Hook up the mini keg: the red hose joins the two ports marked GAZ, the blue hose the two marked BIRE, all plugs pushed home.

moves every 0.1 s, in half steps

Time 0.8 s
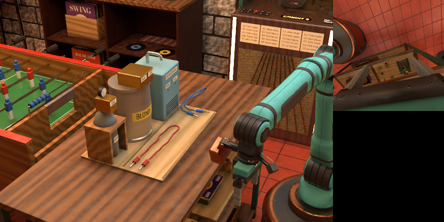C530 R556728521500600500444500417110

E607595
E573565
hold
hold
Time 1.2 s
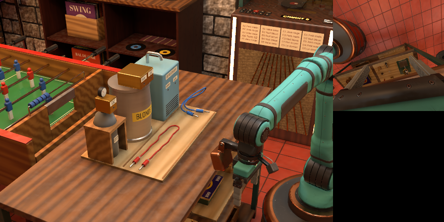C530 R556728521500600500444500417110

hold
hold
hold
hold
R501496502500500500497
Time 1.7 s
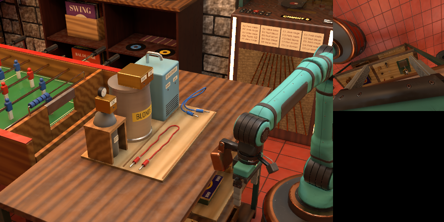C530 R556728521500600500444500417109

R496498508499496503500
R485500517500490507490
R468502536501480512500
R452504550502470518490
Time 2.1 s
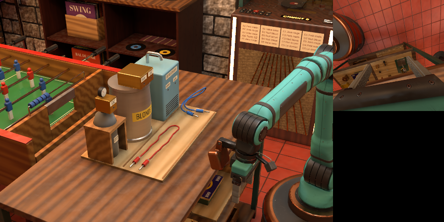C530 R553728524496600500450498414088

R439504565503462520500
R433506569504458523489
R429506574503456525500
R429506574503456524490
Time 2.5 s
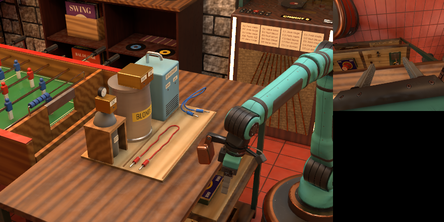C530 R541730535485599499472495404067

R428506575502456525500
R428506573503456526490
R428506571503456526500
R429504572503456526489
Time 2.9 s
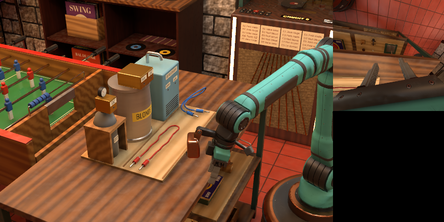C530 R529731547472596495497494400046

R429506573504456526500
R428506572502456526493
R429504574500456526500
R428504572499456526495
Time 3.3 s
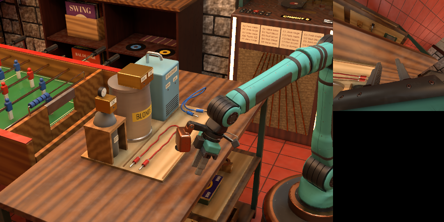C530 R518732558462592488522496403033

R427506571495456524500
R427508574494456523500
R427508575491456522500
R426508576489456522500
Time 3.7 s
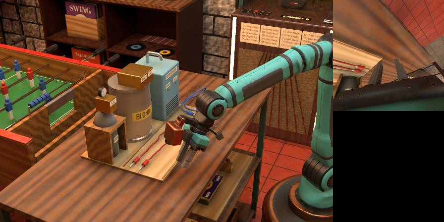C530 R505734570456586474546497411033

R426508575486456520500
R426508575485456519500
R425510575484456521500
R426510577485456521500
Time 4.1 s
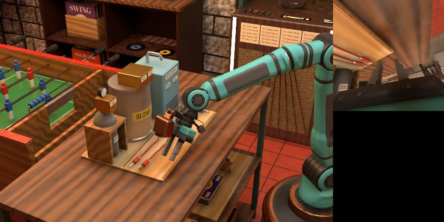C530 R495736580456579458564495424033

R427510577485456521500
R431508572485458519500
R439508564488462516500
R449504554489468514500
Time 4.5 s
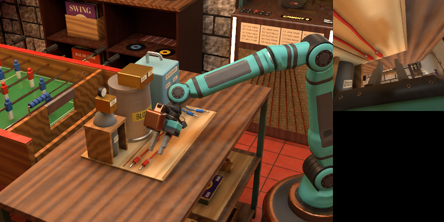C530 R482738593461570441582498443033

R463502541493476510500
R477500527496484508500
R488500515
hold
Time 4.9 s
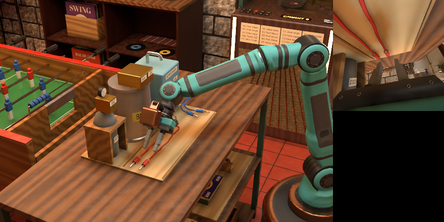C530 R478739597464567435587500451033

hold
R501496502498500501500
R503496501
hold
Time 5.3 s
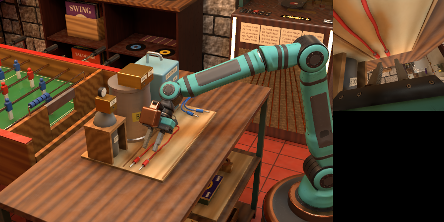C530 R477739598464567435587500451033

hold
R500504496500498500500
R497514490
R491530480502496499500
R487540473502494499500
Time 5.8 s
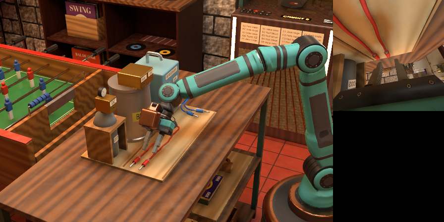C530 R477741596464567435588500452033

R485544469
R486540474
R492530480
R495520487
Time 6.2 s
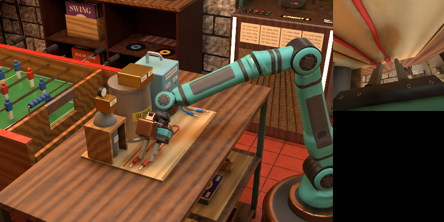C530 R474748592466567434589500454033

hold
hold
hold
R503496501498500501467
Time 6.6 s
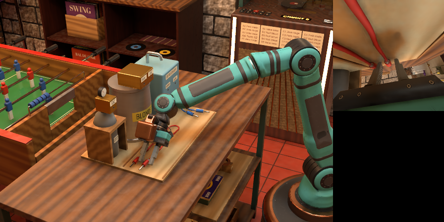C530 R474750591466567434589500454033

hold
hold
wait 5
R504494500
hold
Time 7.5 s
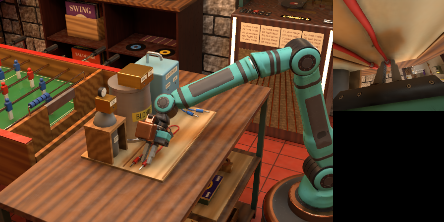C530 R474749591466567434589499454014

hold
hold
R503496501
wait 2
R504486500
R508472498501502502500
